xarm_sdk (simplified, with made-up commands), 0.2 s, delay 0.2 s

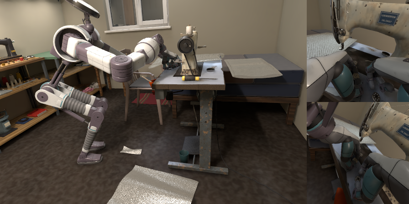R 768 -116 762, 0 1 -100, 95 32 0, 14, tips 24 34 133, 26 83 135, 8 54 93. L 820 -59 760, 18 -64 -75, -96 -27 0, 8, tips 25 -37 133, 27 -76 135, 9 -56 78. Base. Camera 522 -1602 1132, 6 92 -39, 99 -10 -8
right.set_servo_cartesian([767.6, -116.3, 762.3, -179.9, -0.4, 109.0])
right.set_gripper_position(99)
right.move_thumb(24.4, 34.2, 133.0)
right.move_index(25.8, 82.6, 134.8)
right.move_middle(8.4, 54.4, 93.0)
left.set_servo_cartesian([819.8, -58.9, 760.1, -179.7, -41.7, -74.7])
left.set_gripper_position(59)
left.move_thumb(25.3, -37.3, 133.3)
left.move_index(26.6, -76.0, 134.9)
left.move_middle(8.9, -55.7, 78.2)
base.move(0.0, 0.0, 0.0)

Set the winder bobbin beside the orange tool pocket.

right.set_servo_cartesian([767.8, -116.4, 758.7, -179.9, -0.4, 108.5])
right.set_gripper_position(98)
right.move_thumb(24.5, 34.1, 133.0)
right.move_index(25.8, 82.7, 134.9)
right.move_middle(8.3, 54.4, 93.1)
left.set_servo_cartesian([819.7, -58.9, 760.2, -179.8, -41.6, -74.6])
left.set_gripper_position(0)
left.move_thumb(25.3, -43.2, 131.4)
left.move_index(27.6, -71.0, 132.9)
left.move_middle(8.9, -55.8, 78.5)
base.move(-0.1, 0.1, 0.0)
